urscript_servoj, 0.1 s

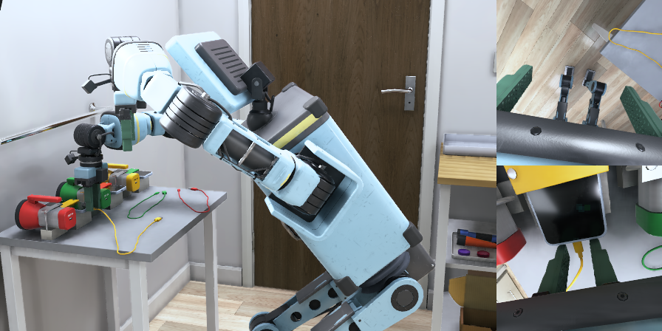R joints 137 35 -98 77 -80 86 -114, 632 -223 64, 2 5 -100, -41 -91 -6, 27. L joints 163 23 -88 83 -58 109 -114, 491 106 322, 0 0 -100, 0 -100 0, 110. Torso joints 242. Base. Camera 381 1585 621, -11 -96 -24, -99 12 -1
servoj([2.3846, 0.6069, -1.7182, 1.3514, -1.4002, 1.5018, -1.9868]) # right
rq_move(193) # right
servoj([2.8370, 0.4032, -1.5326, 1.4400, -1.0170, 1.9036, -1.9976]) # left
rq_move(0) # left
set_torso([0.242])
set_base([0.000, 0.000, 0.0000])

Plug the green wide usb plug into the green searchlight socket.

servoj([2.3956, 0.6210, -1.7145, 1.3697, -1.3965, 1.5117, -1.9732]) # right
servoj([2.8375, 0.4032, -1.5324, 1.4409, -1.0166, 1.9035, -1.9966]) # left
